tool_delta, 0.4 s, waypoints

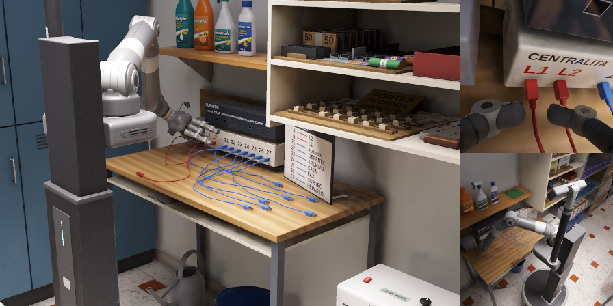R -126 674 2577, 73 65 21, 51 -30 -81, 20, tips 0 -23 158, 30 109 169, 0 21 160, -30 111 168. Camera 1544, 0 27 96, 100 0 0

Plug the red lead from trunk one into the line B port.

R484526442516507462501t500500500i500515489m500501500r500513490
